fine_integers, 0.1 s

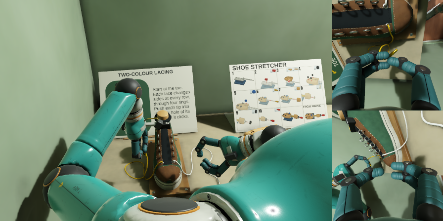R 425 -82 113, 69 52 -50, -44 -24 -86, 13, tips 0 -15 130, 12 14 130, -12 14 130. L 548 62 119, 12 -12 -99, -80 57 -17, 0, tips 0 8 129, 12 -5 131, -12 -2 130. Base. Camera -125 320 613, 79 -42 -44, -49 -87 -5
42485,-8160,11253,-18741,10280,-5103,1256,0,-1540,12962,1152,1427,13031,-1151,1426,13031,54828,6188,11875,-14036,27420,-2497,0,0,779,12930,1152,-465,13075,-1151,-211,12999,0,0,0

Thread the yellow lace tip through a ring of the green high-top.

42484,-8173,11217,-18743,10287,-5101,1279,0,-1519,12955,1151,1440,13005,-1152,1440,13005,54165,5484,12435,-16918,25463,-2670,0,0,539,12748,1151,-114,12882,-1152,-70,12920,-12,26,1
